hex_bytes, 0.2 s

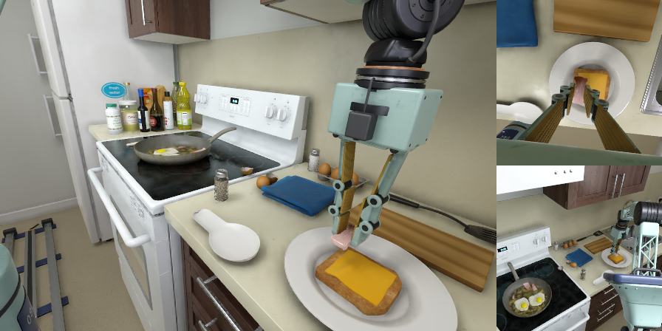R 194 246 363, -2 100 1, 62 2 -78, 24. Base. Camera 1259, 2 35 94, 100 -4 0

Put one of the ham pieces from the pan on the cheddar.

7DF9928E47FE7F77B5DD9800800800
